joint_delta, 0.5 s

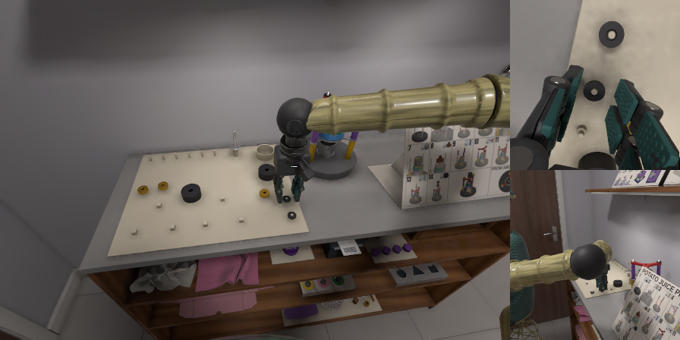R joints 114 45 70 125 -77 -79 71, 583 -118 45, -1 0 -100, -7 100 0, 36. Torso joints 509. Base. Head -3 41. Camera 134 -5 526, 75 -4 -66, -5 -100 0

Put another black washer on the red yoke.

R485501498502483506504500
